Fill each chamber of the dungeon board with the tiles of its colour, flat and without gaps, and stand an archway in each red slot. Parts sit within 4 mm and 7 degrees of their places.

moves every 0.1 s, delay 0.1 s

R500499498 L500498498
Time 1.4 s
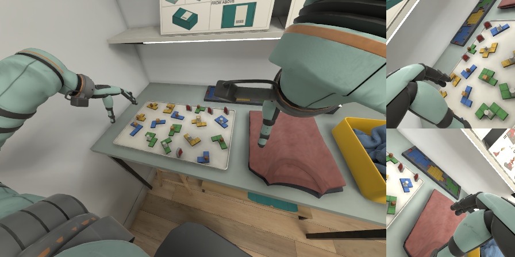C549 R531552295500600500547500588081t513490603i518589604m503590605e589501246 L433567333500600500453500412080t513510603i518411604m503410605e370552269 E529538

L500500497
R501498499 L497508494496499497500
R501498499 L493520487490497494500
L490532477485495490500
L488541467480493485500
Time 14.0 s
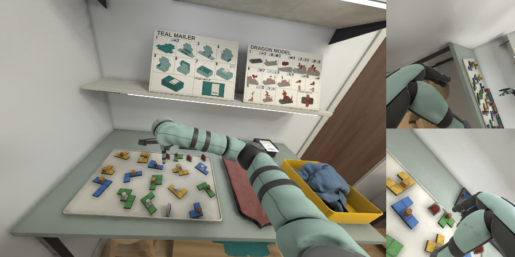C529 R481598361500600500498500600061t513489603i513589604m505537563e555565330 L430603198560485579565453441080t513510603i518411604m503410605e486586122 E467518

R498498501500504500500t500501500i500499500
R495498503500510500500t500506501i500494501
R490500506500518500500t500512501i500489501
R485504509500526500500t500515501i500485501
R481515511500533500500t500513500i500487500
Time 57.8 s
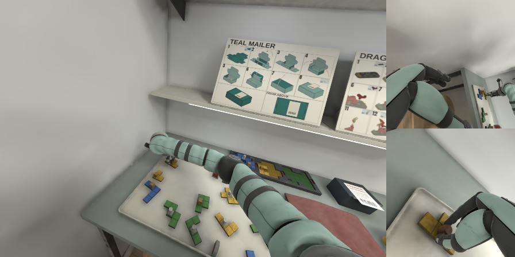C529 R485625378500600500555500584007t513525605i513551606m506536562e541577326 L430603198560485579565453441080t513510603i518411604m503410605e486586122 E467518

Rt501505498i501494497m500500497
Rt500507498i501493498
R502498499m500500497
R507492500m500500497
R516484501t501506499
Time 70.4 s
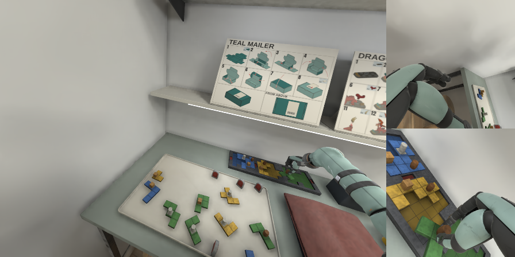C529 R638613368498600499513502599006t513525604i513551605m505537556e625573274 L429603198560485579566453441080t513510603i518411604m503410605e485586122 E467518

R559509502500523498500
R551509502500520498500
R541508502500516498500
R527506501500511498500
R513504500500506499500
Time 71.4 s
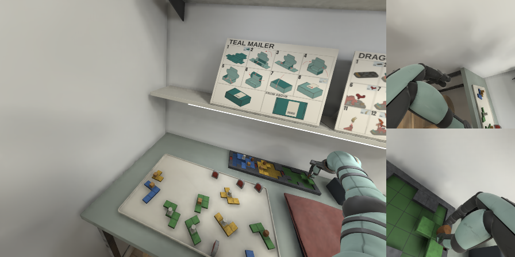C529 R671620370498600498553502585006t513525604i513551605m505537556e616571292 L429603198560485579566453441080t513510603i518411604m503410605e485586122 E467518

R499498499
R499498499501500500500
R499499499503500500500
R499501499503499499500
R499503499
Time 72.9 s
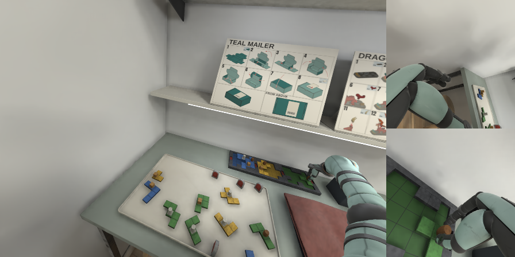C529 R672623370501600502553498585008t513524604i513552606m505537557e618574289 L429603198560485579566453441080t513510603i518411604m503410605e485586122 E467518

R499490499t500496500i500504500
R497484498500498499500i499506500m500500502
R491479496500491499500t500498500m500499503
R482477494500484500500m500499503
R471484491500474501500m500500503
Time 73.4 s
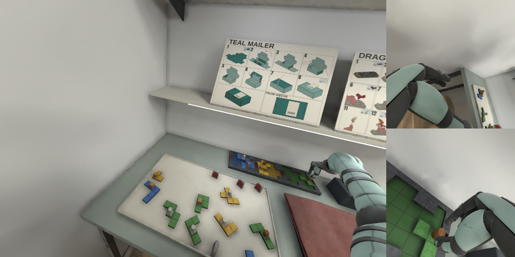C529 R670617369502600502548498588014t512520604i513558606m505536558e620572285 L429603198560485579566453441080t513510603i518411604m503410605e485586122 E467518

R463493488500465501500
R457497486500461500500
R454499485500459500500m500501501
R453499485499459501500
R452499486499460501500m500500501
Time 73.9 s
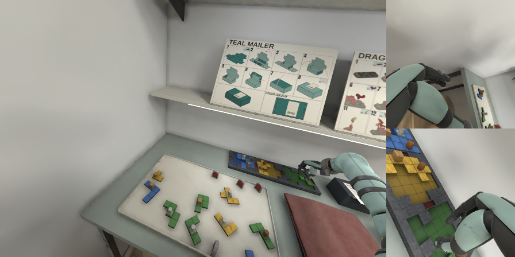C529 R650613363502600502486498599015t512520604i513559606m505536561e624577274 L429603198560485579566453441080t513510603i518411604m503410605e485586122 E467518

R452498486500462501500
R452499486499463502500
R452499486499465501500
R453498486499466501500
R453499486499467501500
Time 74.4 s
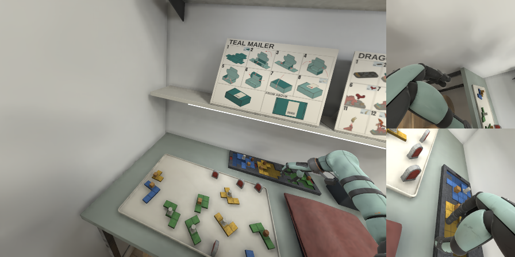C529 R624613355500600502424499565015t512520604i513559606m505536562e624580273 L429603198560485579566453441080t513510603i518411604m503410605e485586122 E467518

R452499486499469501500
R452498486499470501500
R452498486500471501500
R452499485500473501500
R452499485499474501500
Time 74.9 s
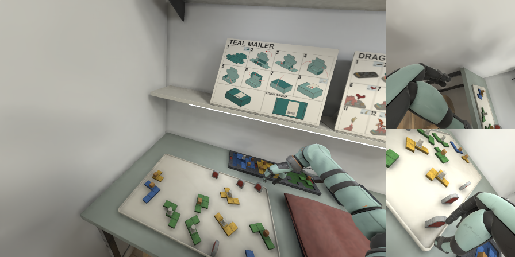C529 R598613347500600501401500512015t512520604i513559606m505536562e623580276 L429603198560485579566453441080t513510603i518411604m503410605e485586122 E467518

R453499486499475501500
R453498486500477501500
R452498486500479501500
R452498486499480500500e489502520
R453498486499481500500
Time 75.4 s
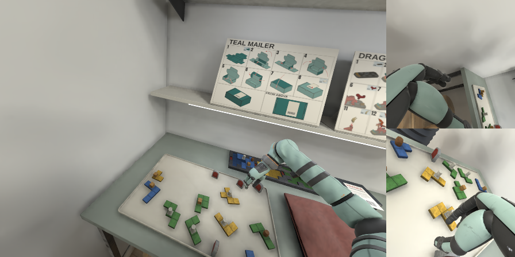C529 R572613340499600500406499467015t512520604i513559606m505536562e620579284 L430603198560485579566453441080t513510603i518411604m503410605e486586122 E467518

R452498485500482501500
R452498485500484501500
R452498486500485501500
R453498486500486501500
R453498486500488501500e474511525
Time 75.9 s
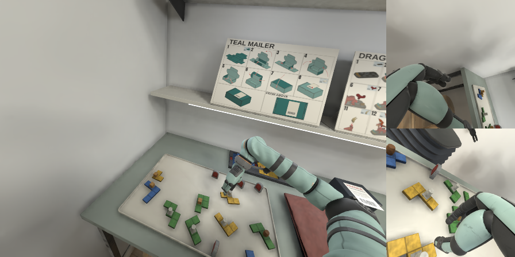C529 R549613332500600500420500440015t512520604i513559606m505536562e611579297 L430603198560485579566453441080t513510603i518411604m503410605e486586122 E467518

R452498486500490501500e470514525
R452497486500491501500e468513524
R452497485500492501500e466512523
R453498485501493501500e463512521
R453498485501495501500e461513519
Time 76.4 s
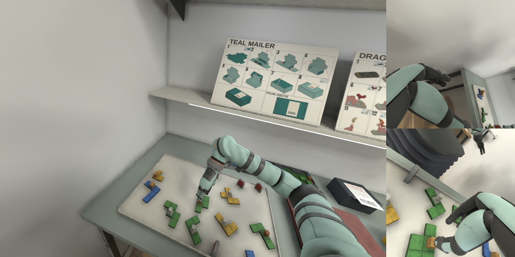C529 R521613324500600499435499424015t512520604i513559606m505536562e595585310 L430603198560485579566453441080t513510603i518411604m503410605e486586122 E467518

R453499486500496500500e459513516
R457505487500497500500
R464509489
R474510492
R484508495
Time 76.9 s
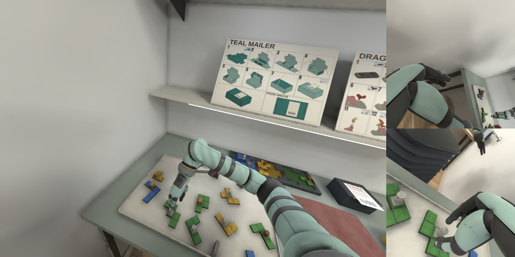C529 R497616317501600500441500419015t512520604i513559606m505536562e575592318 L430603198560485579565453441080t513510603i518411604m503410605e486586122 E467518

R493504497500500501500
hold
hold
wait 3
R501499500
hold
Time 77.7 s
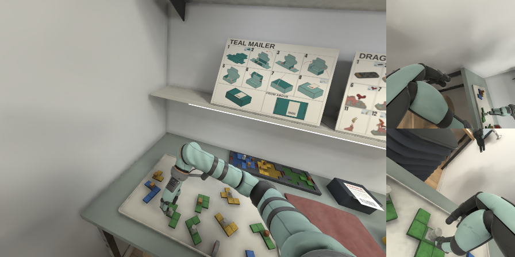C529 R493618316500600500441500419015t512520604i513559606m505536562e571594317 L430603198560485579565453441080t513510603i518411604m503410605e486586122 E467518

R501499499
hold
hold
R501505499t500504500i500493499
R502512499
R502512499t500504500i500494500
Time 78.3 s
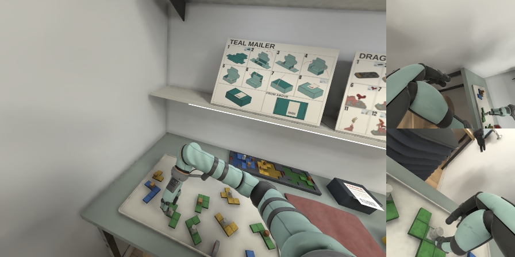C529 R493620316500600500441500419014t512521604i513557606m505536562e571595317 L430603198560485579565453441080t513510603i518411604m503410605e486586122 E467518

R501509499t500504500i500496500
R500505499i500496500
Rt500504500i501494500
Rt500504500
Rt500503499i500497499
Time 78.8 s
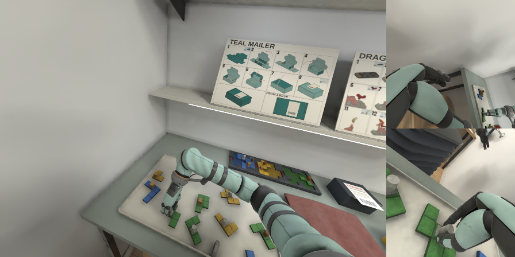C529 R494625316500600500441500419005t513526604i513550606m505536562e572598315 L430603198560485579565453441080t513510603i518411604m503410605e486586122 E467518

Rt501505498i501495497m500500498
R501498499i501496498m500500497
R503492500500501500500t501508498i501493498
R506484501500503500500m500500497
R516474504500508500500e518487502
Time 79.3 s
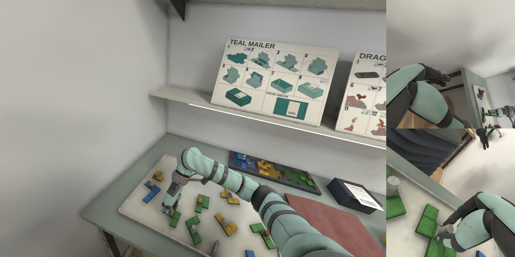C529 R494623316500600500441500419004t513527604i513549605m505537560e572597315 L430603198560485579565453441080t513510603i518411604m503410605e486586122 E467518

R528467507500514500500e532481498
R539471510500520500500t500506499m500500498e545479490
R547478513500524500500e553479479
R552488514500526499500e554483470
R552496514500527499500e550488463
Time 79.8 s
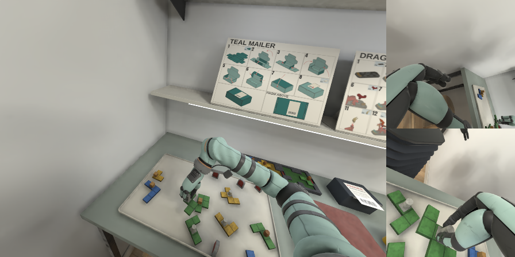C529 R511609321499600500419500441003t513527605i513548605m505537557e593587311 L430603198560485578565453441080t513510603i518411604m503410605e486586122 E467518

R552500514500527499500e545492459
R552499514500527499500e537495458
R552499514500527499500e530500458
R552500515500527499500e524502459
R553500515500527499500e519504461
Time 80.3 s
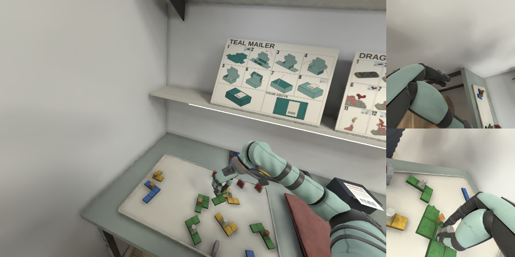C529 R540608329500600500401500489003t513527605i513548605m505537556e615583288 L430603198560485578565453441080t513510603i518411604m503410605e486586122 E467518

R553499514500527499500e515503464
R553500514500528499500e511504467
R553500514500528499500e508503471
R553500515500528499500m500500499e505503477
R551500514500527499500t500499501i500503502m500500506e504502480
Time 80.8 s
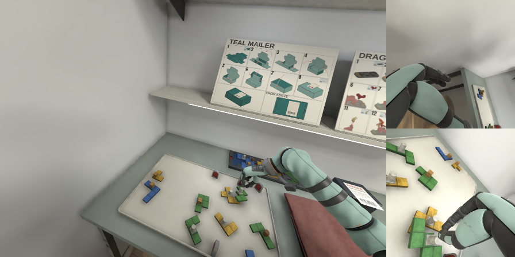C529 R569608338500600500409500541000t513532604i514543604m505537556e623585269 L430603198560485579566453441080t513510603i518411604m503410605e486586122 E467518

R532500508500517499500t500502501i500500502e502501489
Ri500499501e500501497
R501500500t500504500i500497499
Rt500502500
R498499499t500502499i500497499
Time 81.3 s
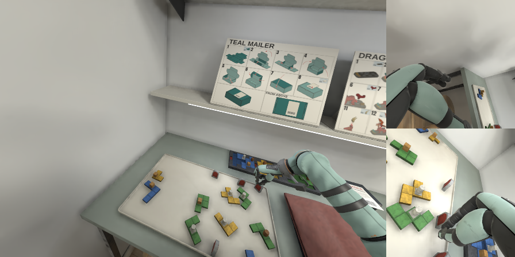C529 R583609342500600500422500562000t513533605i514544606m505537562e624586264 L430603198560485579566453441080t513510603i518411604m503410605e486586122 E467518

R492502497500499500500t500497500i500503501
R486508494500498500500t500490500i499510501
R477516491500496500500t500487500i499515500
R472519489500495501500i499512499
R477515491501496501500
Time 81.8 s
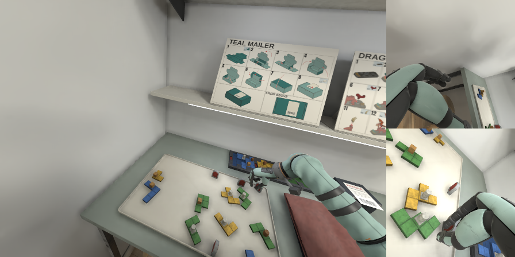C529 R577613340501600500420501560006t513526605i513552606m505537562e623589264 L430603198560485579566453441080t513510603i518411604m503410605e485586122 E467518

R486509494
R493503497500499500500
hold
hold
hold
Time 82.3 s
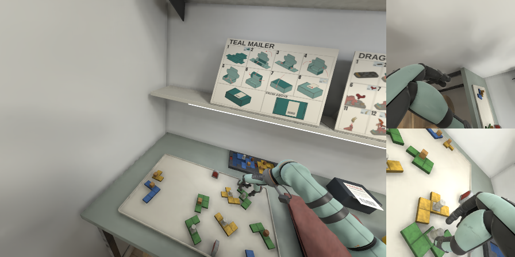C529 R570619337500600500417500556015t513520604i513558605m505537562e621592263 L430603198560485579566453441080t513510603i518411604m503410605e486586122 E467518

R500505500t500505500i500497500
R500512500t500506500i500496500e495511497
R500512499i500496500e494512496
R500509499t500504500i500496500
R500504499t500504500i500496500
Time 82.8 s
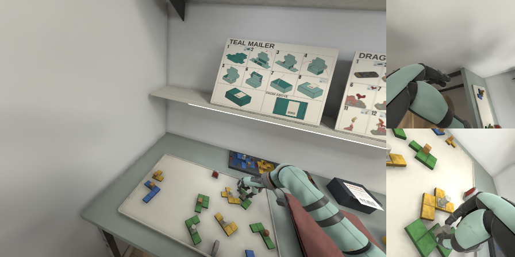C529 R570624337500600500417500556008t513525604i513555605m505537562e620596262 L430603198560485579566453441080t513510603i518411604m503410605e486586122 E467518

Rt500504500i500496500
Rt500504500i501496500
Rt500501499i500498499
Rt500505498i501495498m500500498
R499498500m500500497
R499492500t500506499
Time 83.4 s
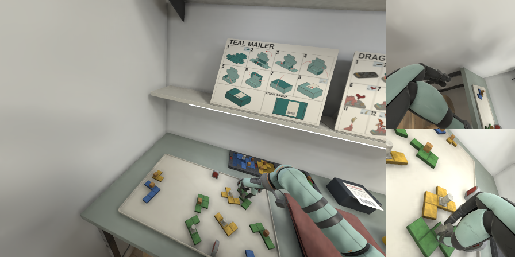C529 R570625337500600500417500556003t513528604i513551605m506537562e619597262 L430603198560485579566453441080t513510603i518411604m503410605e486586122 E467518

R500484499m500500497
R500474499
R501467500500501500500m500500497
R507470502500506500500
R515479504500513500500
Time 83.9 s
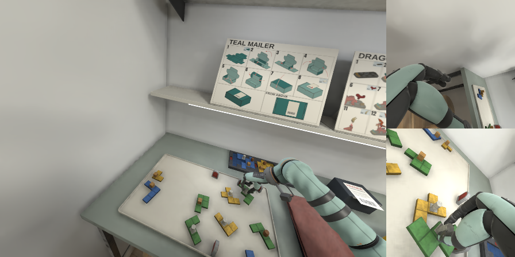C529 R570614337500600500418500557003t513529605i513551605m506537558e622590264 L430603198560485579566453441080t513510603i518411604m503410605e486586122 E467518

R526488507500521500500e503497490
R536495510500528500500e502502486
R541499512500532500500e502500486
R544499513500535499500e503496489
R545498513500536499500e503495493
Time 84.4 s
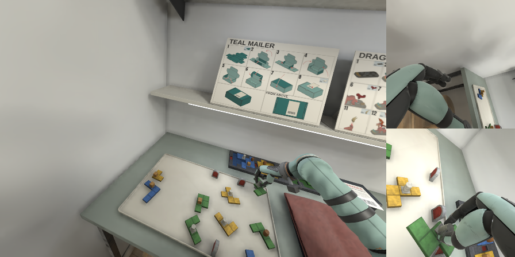C529 R586609342499600500449500586003t513529605i513552605m506537556e625587259 L430603198560485579566453441080t513510603i518411604m503410605e486586122 E467518

R545499513500537499500e502496497
R545498513500537499500e502494502
R545498513500536499500e502492506
R546499514500536499500e502491510
R545499514500536499500t501505498m500500499e501490515
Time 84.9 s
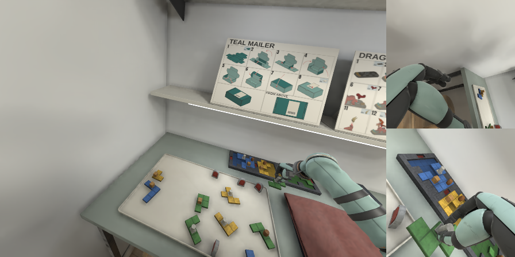C529 R612609349499600499516501599003t513529605i513552605m506537556e626583258 L430603198560485579566453441080t513510603i518411604m503410605e486586122 E467518

R545499513500537499500
R545498513500537499500
R545499513499536499500
R545499514499536499500
R545503514500536499500
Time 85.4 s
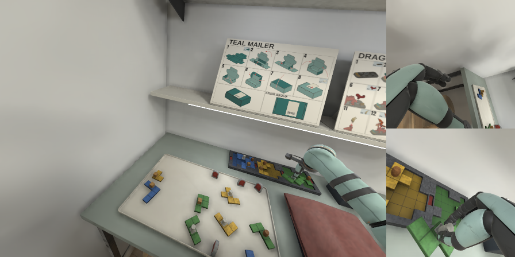C529 R637609357498600498576503565003t513529604i513552605m506537555e626577269 L429603198560485579566453441080t513510603i518411604m503410605e485586122 E467518

R544508513500536499500
R540515511500533499500
R535520510500528498500
R525516507500520498500
R514509503500512499500
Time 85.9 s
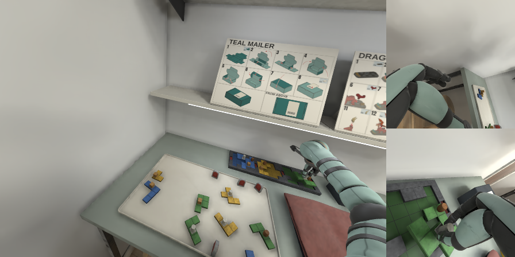C529 R660617364497600499600504507003t513529604i513552605m506537555e617573291 L429603198560485579566453441080t513510603i518411604m503410605e485586122 E467518

R506503500
R502499499
hold
R500498499500500499500
hold
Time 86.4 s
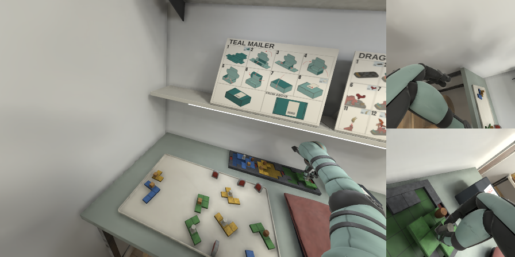C529 R664620365497600499600503497003t513529604i513552605m506537555e612573297 L429603198560485579566453441080t513510603i518411604m503410605e485586122 E467518

R499499499
R498499499500502500500
R497499499500503500500
R498500499500502500500
R499501499
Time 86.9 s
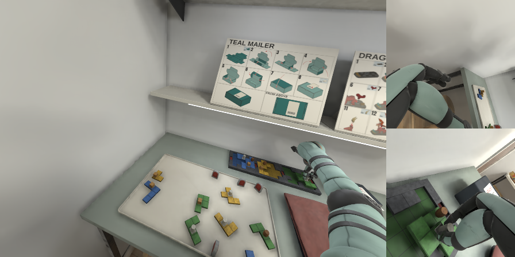C529 R663620365498600499600502494003t513529604i513552605m506537555e612573298 L429603198560485579566453441080t513510603i518411604m503410605e485586122 E467518

R499501498
R499501498t502505499
R500501498499500500500
R500500498497500499500
R499500499
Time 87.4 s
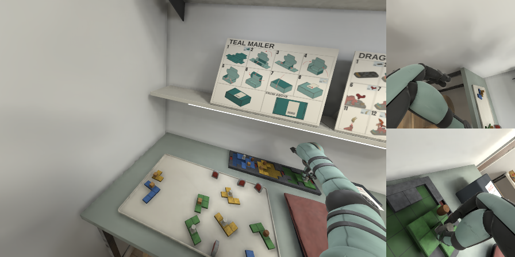C529 R663622365498600498600502493003t514529604i513552605m506537555e611574298 L429603198560485579566453441080t513510603i518411604m503410605e485586122 E467518

R499500500
hold
hold
hold
hold
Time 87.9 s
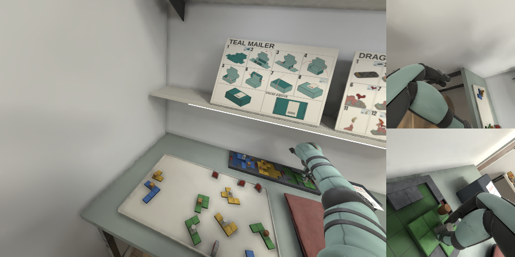C529 R663622365499600496600501494003t514529604i513552605m506537555e610574299 L429603198560485579566453441080t513510603i518411604m503410605e485586122 E467518

hold
R499497498
hold
hold
R499498499
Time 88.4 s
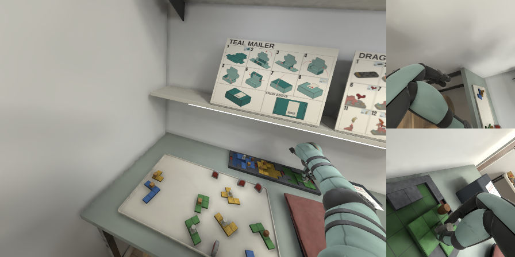C529 R663622365499600496600501494003t514529604i513552605m506537555e611574299 L429603198560485579566453441080t513510603i518411604m503410605e485586122 E467518

hold
R500499498500500501500t500502499i500498499
R500500498501500502500t500499500i500499500
R500500498501500503500i500501500
Rt500499500i500502500
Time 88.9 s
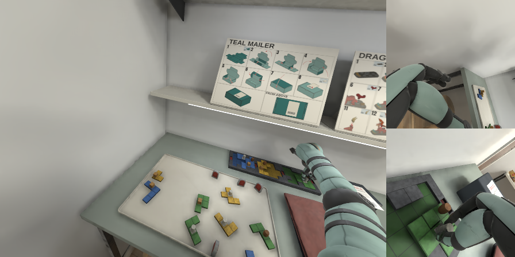C529 R663623365496600497600503494004t514528604i513552605m506537555e611574299 L429603198560485579566453441080t513510603i518411604m503410605e485586122 E467518

R499497499t500498500i500503500
R499496499t500497500i500503500
R499492499t500492500i500506500m500500502
R500487498m500500505
R499484498500499500500t499495500
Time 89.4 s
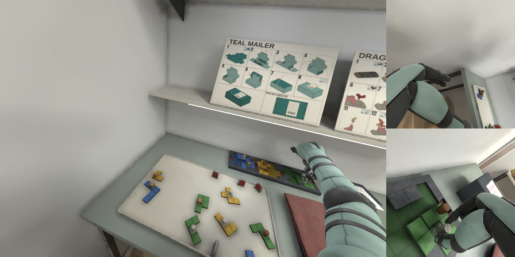C529 R663621365495600497600505494012t514522605i513557605m506537556e611574299 L429603198560485579566453441080t513510603i518411604m503410605e485586122 E467518

R497481497500498500500m500500504
R492485494500493500500
R486492489501486500500i499500500m500500502
R478497483501479500500
R470499478500472500500
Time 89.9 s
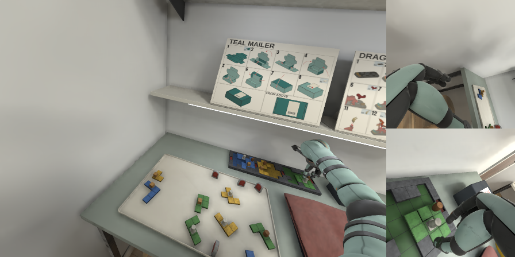C529 R659615362496600497599504510016t513519605i513560605m506537562e618572290 L429603198560485579566453441080t513510603i518411604m503410605e485586122 E467518

R465498474500467500500
R463498472500466500500
R463498472500465501500
R464498473501465501500
R464499473501465501500
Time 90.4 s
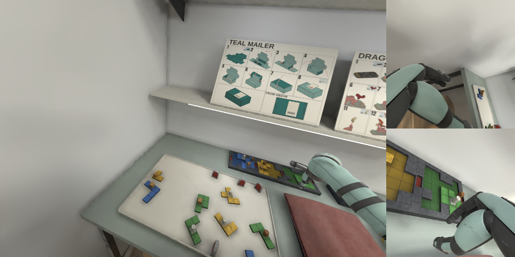C529 R639615348500600496574503567017t513519605i512560605m506537562e627577262 L429603198560485579566453441080t513510603i518411604m503410605e485586122 E467518

R463499473500464501500
R462499474500464501500e496512464
R462499474500465501500e495510468
R463499474500465501500e495506472
R463499474500464501500e495504475
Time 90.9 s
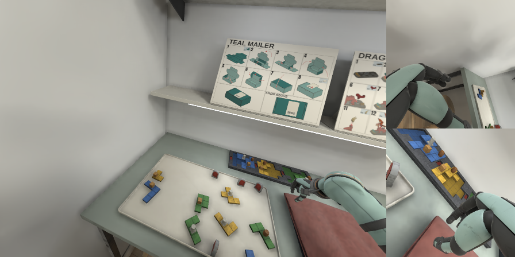C529 R619615333502600498517502599017t513519605i512560605m506537562e626583241 L430603198560485579566453441080t513510603i518411604m503410605e486586123 E467518

R463499474500464502500e495503479
R463499473500465502500e495502484
R462499474500465502500e496502488
R463499474500464502500e498499491
R463499474500464501500e499499495
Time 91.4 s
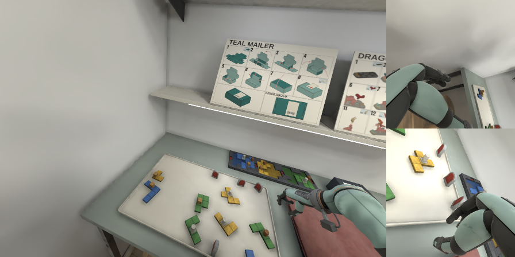C529 R599615319502600500451501587017t513519605i512560605m506537562e624585230 L430603198560485579566453441080t513510603i518411604m503410605e485586123 E467518

R462500474500464501500e500499500
R465502476499466502500e501500504
R469506479499470502500
R475509483499477501500
R483509489499484501500
